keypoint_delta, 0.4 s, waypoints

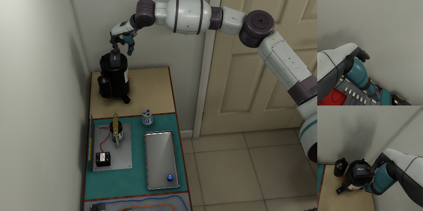R -172 966 1125, 0 100 0, -89 0 46, 26, tips 21 27 153, 21 93 155, 9 54 93. L -1 834 148, -48 44 76, 79 -17 59, 119, tips 21 13 152, 30 -130 154, 6 -130 154. Base. Camera 1259, -1 77 63, 100 1 0

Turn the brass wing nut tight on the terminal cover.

R478500480498499503503499492t500500500i500494499m500500500 L500500499 B500500500
